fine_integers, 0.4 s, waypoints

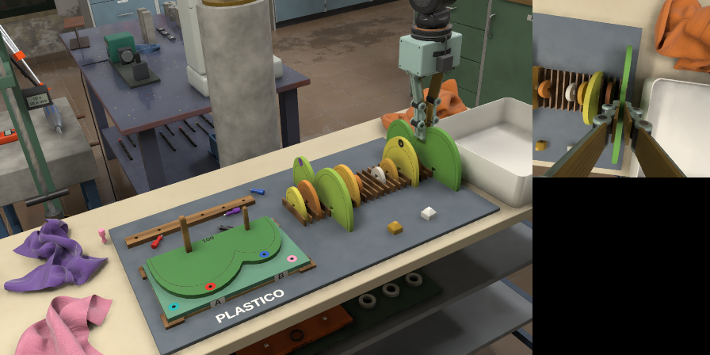R 643 -110 126, 0 0 -100, -39 -92 0, 9. Camera 116 1029 751, 59 -62 -52, -75 -65 -9
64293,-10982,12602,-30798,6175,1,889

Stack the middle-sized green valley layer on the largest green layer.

64470,-10236,22613,-30709,6447,-363,24
